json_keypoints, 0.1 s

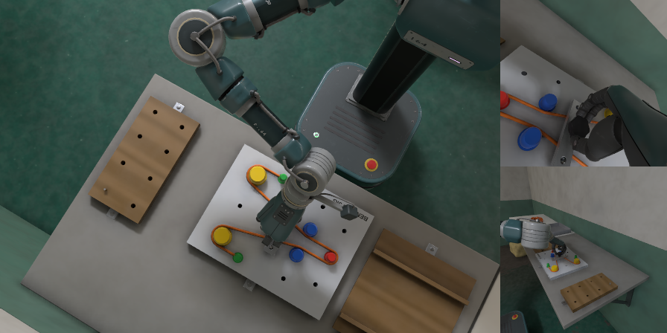R 529 -72 71, -1 1 -100, 99 -12 -1, 27, tips 16 26 124, 24 68 125, 6 67 125, -10 43 56, -22 42 51. Base. Camera 622 -97 1184, -16 -9 -98, -50 87 0
{"arm": {"points": [530.2, -73.2, 191.1, 506.3, -69.4, 71.3, 552.7, -75.0, 71.0], "thumb": [16.2, 25.9, 124.3], "index": [24.1, 67.9, 125.3], "middle": [5.8, 67.5, 124.9], "ring": [-9.7, 42.6, 56.0], "little": [-21.8, 42.0, 50.7]}, "base": [0.0, 0.0, 0.000]}

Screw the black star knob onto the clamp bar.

{"arm": {"points": [530.3, -71.5, 191.1, 516.4, -61.8, 71.2, 541.9, -80.7, 70.9], "thumb": [18.3, 52.1, 115.3], "index": [21.3, 50.1, 119.4], "middle": [5.5, 54.0, 119.3], "ring": [-9.8, 42.8, 55.9], "little": [-21.2, 41.9, 50.9]}, "base": [-0.1, 0.1, 0.001]}
